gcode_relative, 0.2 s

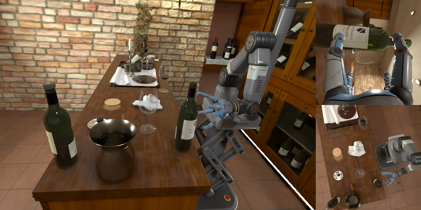R 272 291 1099, 99 15 -1, 11 -63 77, 126, tips 0 -73 123, 73 0 123, 0 73 123, -73 0 123. Camera 537 888 1432, -11 -88 -46, -99 9 7

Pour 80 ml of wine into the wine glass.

G91 G1 X8.6 Y17.1 Z-29.1 A4.0 B-0.1 C2.6 S126.1
